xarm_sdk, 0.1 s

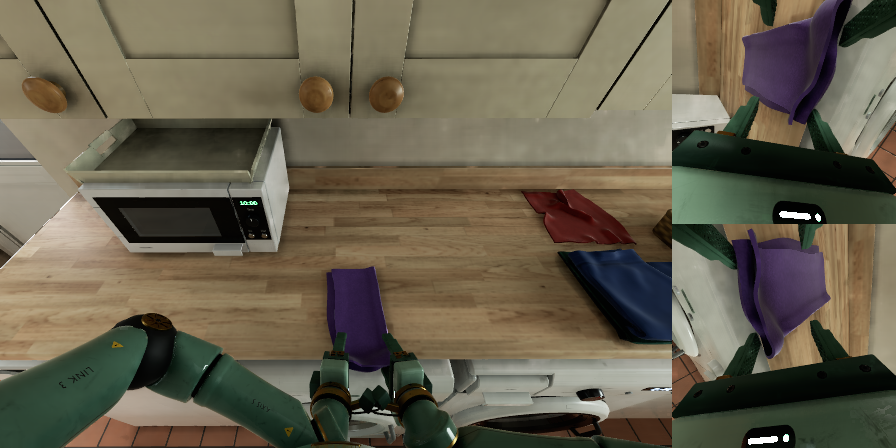R 316 -111 951, 80 16 -58, 59 1 81, 71. L 319 -12 954, 81 -14 -58, -58 -1 -81, 67. Base. Head 0 46. Camera 99 0 1584, 70 0 -72, 0 -100 0
right.set_servo_cartesian([316.3, -111.3, 951.3, 125.7, -5.0, 97.7])
right.set_gripper_position(549)
left.set_servo_cartesian([319.1, -11.8, 953.5, -125.3, -5.1, -96.1])
left.set_gripper_position(521)
base.move(0.0, 0.0, 0.0)
head.move(0.1, 45.8)

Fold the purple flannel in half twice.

right.set_servo_cartesian([312.5, -111.4, 950.9, 125.5, -4.9, 97.7])
left.set_servo_cartesian([315.3, -11.9, 953.2, -125.2, -5.1, -96.1])
